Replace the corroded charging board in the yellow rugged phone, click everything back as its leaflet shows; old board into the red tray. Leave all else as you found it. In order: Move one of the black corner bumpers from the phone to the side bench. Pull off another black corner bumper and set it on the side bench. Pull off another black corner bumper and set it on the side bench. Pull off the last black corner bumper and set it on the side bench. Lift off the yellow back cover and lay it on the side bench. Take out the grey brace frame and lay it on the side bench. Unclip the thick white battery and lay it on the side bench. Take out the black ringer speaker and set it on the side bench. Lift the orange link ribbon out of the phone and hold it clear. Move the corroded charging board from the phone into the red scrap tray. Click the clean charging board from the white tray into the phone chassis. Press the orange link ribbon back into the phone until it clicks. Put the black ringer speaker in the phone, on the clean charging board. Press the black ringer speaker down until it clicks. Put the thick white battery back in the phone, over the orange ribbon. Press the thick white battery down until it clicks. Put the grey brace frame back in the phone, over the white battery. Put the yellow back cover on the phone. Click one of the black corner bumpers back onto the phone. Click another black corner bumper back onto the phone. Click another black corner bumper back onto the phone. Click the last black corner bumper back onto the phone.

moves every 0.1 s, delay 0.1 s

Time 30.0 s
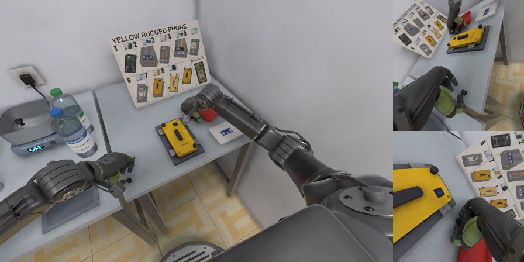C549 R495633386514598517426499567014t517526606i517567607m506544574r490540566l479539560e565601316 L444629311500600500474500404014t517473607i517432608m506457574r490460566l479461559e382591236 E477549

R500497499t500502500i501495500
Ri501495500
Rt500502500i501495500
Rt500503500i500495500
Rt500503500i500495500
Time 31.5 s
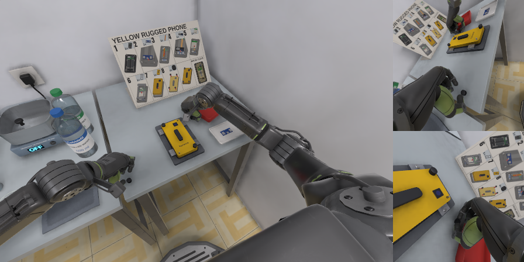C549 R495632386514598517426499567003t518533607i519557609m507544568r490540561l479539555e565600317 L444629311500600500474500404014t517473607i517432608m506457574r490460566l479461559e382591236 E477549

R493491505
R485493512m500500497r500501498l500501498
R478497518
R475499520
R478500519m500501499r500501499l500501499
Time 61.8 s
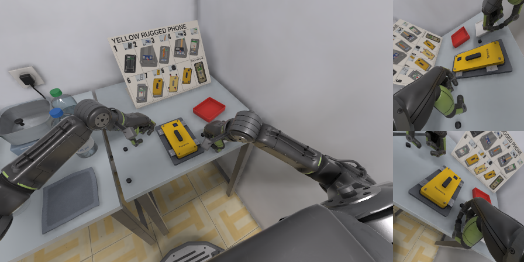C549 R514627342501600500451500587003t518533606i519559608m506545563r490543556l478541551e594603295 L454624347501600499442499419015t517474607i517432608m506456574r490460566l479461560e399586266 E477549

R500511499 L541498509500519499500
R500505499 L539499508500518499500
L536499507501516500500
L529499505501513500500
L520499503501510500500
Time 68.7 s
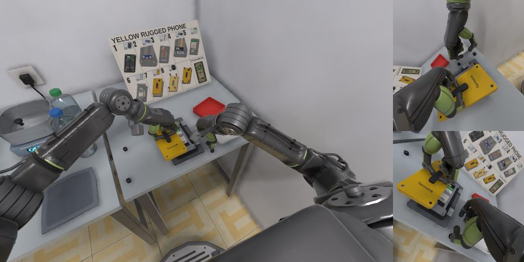C549 R505622346501600500452500588014t518527607i517567608m506544574r490540566l479539560e586605302 L470620344501600499413501451004t518467606i518440608m507455562r490458556l478459551e409583275 E477549

R460498514 L468510471
R463499513 L476517478
R468500511 L486522488
R476501508 L494521495
R483503506 L498517497
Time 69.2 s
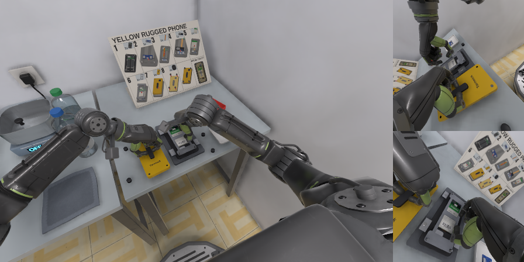C549 R487622353501600500452501588014t518527607i517567608m506544574r490540566l479539560e565607310 L458629334502600498413501451004t518467606i518440608m507455562r490458556l478459551e397589262 E477549

R489502503 L500509498
R495501500 L501503499
hold
hold
hold
hold
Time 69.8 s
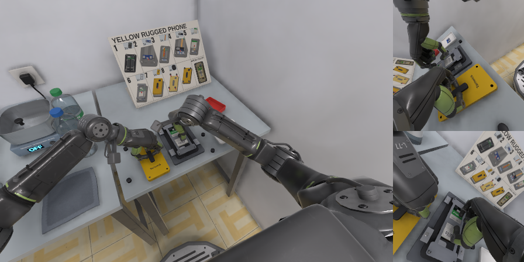C549 R482623355501600500452500588014t518527607i517567608m506544574r490540566l479539560e560608311 L458632333502600498413501452004t518467606i518440608m507455562r490458556l478459551e397591261 E477549

hold
R501499500
hold
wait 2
R501505499 L500500499t500495498i501506497
R501510498 Lt500501500i500501500
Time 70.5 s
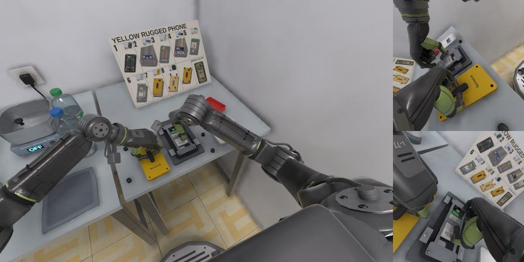C549 R483623355501600500452500588014t518527607i517567608m506544574r490540566l479539560e560608311 L458632333502600498413501452004t518467606i518440608m507455562r490458556l478459551e398591261 E477549

R501512498 Lt500502500i500498500
R501509499 Lt500505502i499496500
R501505499 Lt499508500i499491500m500501503r500501502l500501501
R500501499 Li499491500m500501506r500503503l501503503
L500499499t499506500i499492500r500501506l500502505
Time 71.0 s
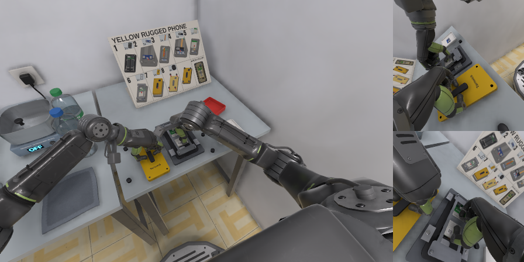C549 R483628355501600501452500588013t518527607i517567607m506544574r490540566l479539560e562609309 L458632333502600498413500452015t517475606i517433607m507456565r490459558l478460552e397591261 E477549

Ri500499501 L500498500t499500500i499495500m500500506r500501504l500501503
Rt500501500 L500496500t500499500m500500506r500500503l500500502
L500493500t500498500i500499500r500500502l501500502
L500491499i500503500r500500502
L500490499m500500501r500500502
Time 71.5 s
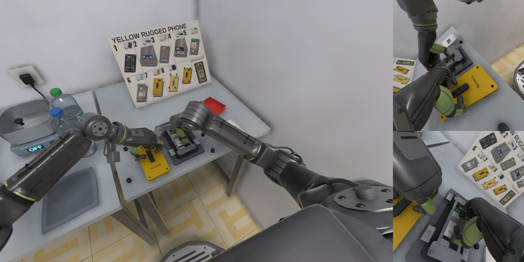C549 R483628355500600501452500588012t518527607i517566607m506544574r490540566l479539560e562609309 L458631333502600498413500451017t517475606i517429607m507456573r490460563l479461556e397590261 E477549

L500491499r500500502l500500502e497493502
Ri500500501 L500492499i500501500r500500502
Lr500500502l500500502
hold
Rt500499500
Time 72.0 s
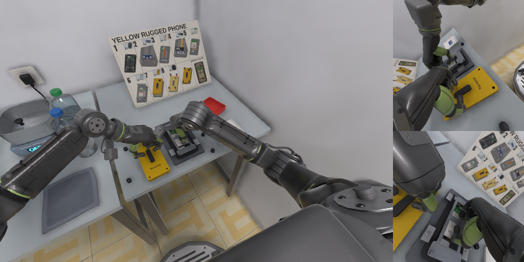C549 R483628355500600501452500588012t517528606i517566608m506544574r490540566l479539560e562609309 L458627333501600498413500452015t517474607i517432607m507456574r490460566l479461559e396588262 E477549

hold
Rt500505500i500495501
Rt500505500i500495500
Ri501495500
Rt500502500i501495500
hold
Rt500502500i500496501
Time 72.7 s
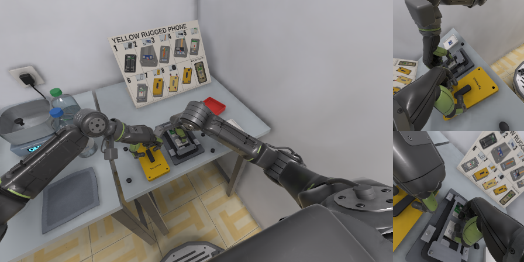C549 R483628355500600501452500588004t517533607i519559607m506544574r490540566l479539560e562609309 L458628333501600498413500452015t517474607i517432607m507456574r490460566l479461559e396588262 E477549

Rt500503500i500496501
Ri499500500
Rt500501499i500498499
Rt501503497i501496497m500500497r500500498l500500498
Rr500500497
Rt501504498i501494498m500500497l501500497
Rt500504498m500500497r500500497
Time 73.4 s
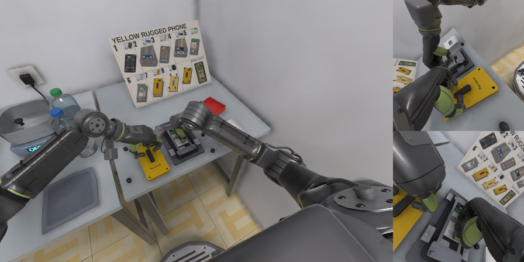C549 R483628355500600501452500588003t518533606i519558607m506544571r490540563l479539558e562609309 L458628333502600498413500452015t517474607i517432607m507456574r490460566l479461559e396588262 E477549

Rm500500497r500500497l501501497
Rm500500497
Ri501495498m500500497r500500497l500500498 Lt500504500i500496500
R500500498m500500497l500500498
R500499498m500500497r499501497l500500498
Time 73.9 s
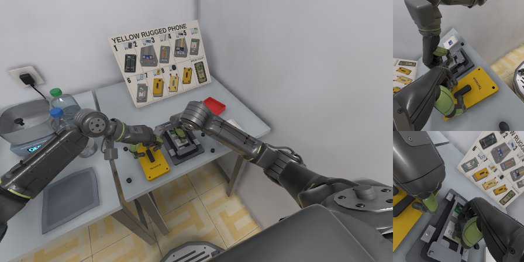C549 R483628355500600501452500588003t518533607i519558608m507544567r491540560l479540554e562609309 L458627333502600498413500452018t517476607i517430608m507456574r490460566l479461559e396588262 E477549

R500498499
R500497499m500501497l500501498
R500495499
R500493499r500501499l500501499
R500493499
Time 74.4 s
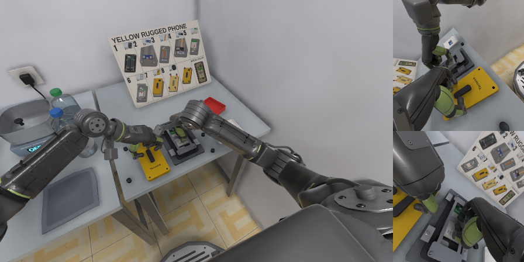C549 R483627355501600500452500588003t518533607i519558608m507545563r490541557l479541552e561609310 L458627333502600498413500452021t517478607i517428608m507456574r490460566l479461559e396588262 E477549

R500492499
R500491499r500501499l500501499
R500491500
R500491506500501501500
R499491513500502500500 L501497500
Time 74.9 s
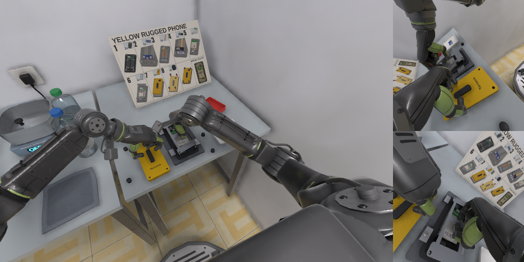C549 R483623355501600500452500588003t517533607i519558608m507545563r490542556l478542551e561608311 L458627333501600498413500452021t517478607i517428608m507456574r490460566l479461559e396588262 E477549

R498494523500503500500 L503493502501500499500
R498496532500504500500 L507488505502500498500
R498499540500506500500t501504499i500497499r500501500 L514489512503500496500
R497499545501507500500i500498500 L521492518504500494500
R497500548501507500500t500502502i500498502m500499512r500498510l501497509 L527496523504500492500
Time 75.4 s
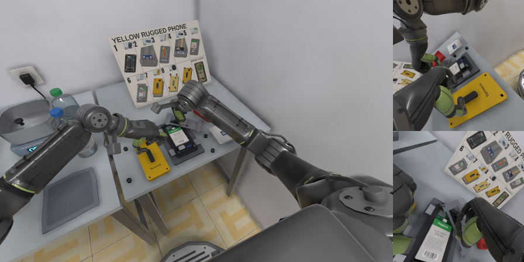C549 R482621371500600500459501591000t518538605i519553606m507545563r490543556l478542551e555604316 L463624338506600501413506452021t517478607i517428608m507456574r490460566l479461559e398588264 E477549

R497499549501507500500t500502502 L530498526505500491500
R497499549501507500500t500503501 L529500524506500492500
R498499539501505500500t500504500 L521501517505499494500
R499498519501503500500t500502499i500497499m499500500 L509500507
Rt500502498i500496498m500500497r500500498l500501498 L501499501501500499500
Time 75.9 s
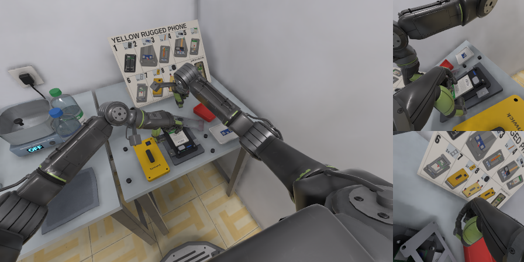C549 R480621395500600499469501595000t518540607i519552608m507544574r490541566l479539559e543595322 L476624349519598509415521452021t517478607i517428608m507456574r490460566l479461559e410591270 E477549

Rr500500497l500500497
Ri501497498m500500497
Rm500500497r500500497l500500498
Rm500500497r500501498l500501498
hold
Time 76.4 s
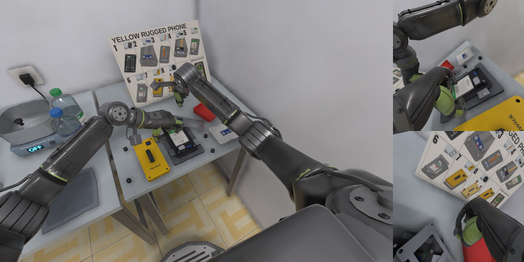C549 R480621395500600500470500595000t517540606i520551608m506544570r490541562l478539556e543594323 L476624350519598509415522452021t517478607i517428608m507456574r490460566l479461559e410591271 E477549

hold
Rr500500499
hold
Ri500498499
R500498498500499500500t500502499
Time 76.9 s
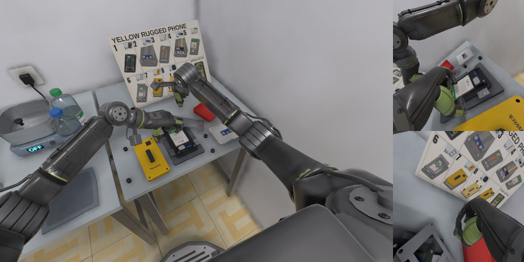C549 R480621395500600500470500595000t517540606i520551608m507544568r490541561l478540555e543594323 L476624350519598509415522452021t517478607i517428608m507456574r490460566l479461559e410591271 E477549

R502498495500494502500t500499500i500502500m500500501r500500501l501500501
R504498492499488504500t500492500i499510500m500499503r500499503l500500502
R505499490499485504500t500489500i498515500m500500505r500498504
R505499489499484504500t500488502i498513500m500500505l500500502
R505498490499484505500t500493501r500500502l500500502
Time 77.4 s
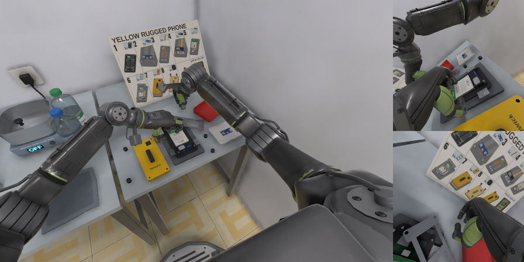C549 R481621392496600499453499588006t517532606i518562608m507543572r490540564l478540557e548596322 L476624350519598509415522452021t517478607i517428608m507456574r490460566l479461559e410591271 E477549

R504498490499484505500t500497500
R504498490499483505500t500500499r500501501
R504499490499483505500
R504499490499484505500r500500501l501499501
R505499490499484505500
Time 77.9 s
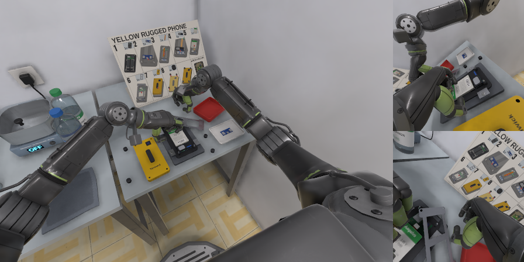C549 R483620387488599495428495570013t517527606i517567608m507544574r490540565l478540559e556597321 L476624350519598509415522452021t517478607i517428608m507456574r490460566l479461559e410591271 E477549

R504500489499483505500
R504500490499483505500
R504500490499484505500
R504500490499484505500
R504501489499483504500
